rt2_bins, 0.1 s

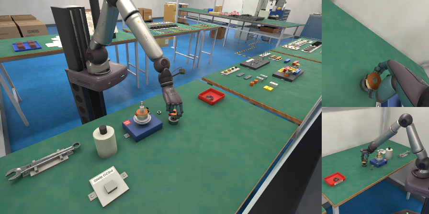R 592 -78 57, 0 0 -100, 83 -56 0, 43, tips 15 18 124, 24 76 125, 6 75 125, -10 40 61, -21 39 54. Base. Camera 810 -679 542, -35 74 -58, 89 46 4

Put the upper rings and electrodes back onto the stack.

0 124 124 143 128 128 130 181 128 128 128 128 128 128 128 128 128 128 128 128 128 128 128 128 128 128
